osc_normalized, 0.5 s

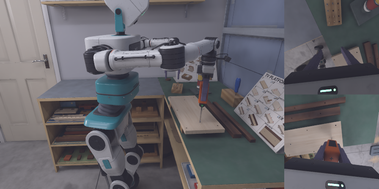R 498 -14 200, -2 0 -100, -1 -100 0, 42. L 301 420 173, 0 0 -100, 100 3 0, 81. Base. Camera 412 -894 542, -24 90 -36, 97 25 -2

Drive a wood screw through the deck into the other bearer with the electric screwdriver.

[0.000, 0.000, -0.007, 0.000, 0.000, 0.000, 0.50, 0.000, 0.000, 0.000, 0.000, 0.000, 0.000, -0.26, 0.000, 0.000, 0.000]
